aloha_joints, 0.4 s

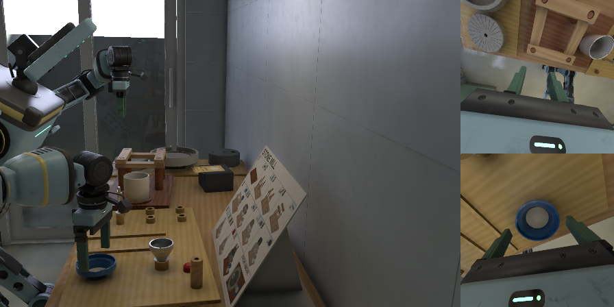R joints 114 84 -87 128 -92 88 -122, 377 -388 862, -1 0 -100, -25 -97 0, 110. L joints 144 67 -77 122 117 -113 61, 371 316 1080, 0 1 -100, -2 -100 -1, 44. Torso joints 358. Base. Camera 561 -1394 1358, 12 96 -24, 99 -12 3
[2.508, 1.163, -1.352, 2.127, 2.040, -1.979, 1.061, 0.40, 1.996, 1.465, -1.522, 2.233, -1.612, 1.540, -2.124, 1.00, 0.358, 0.000, 0.000, 0.000]

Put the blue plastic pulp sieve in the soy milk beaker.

[2.508, 1.163, -1.352, 2.127, 2.040, -1.979, 1.061, 0.40, 1.948, 1.458, -1.546, 2.224, -1.661, 1.486, -2.121, 1.00, 0.358, 0.000, 0.000, 0.000]
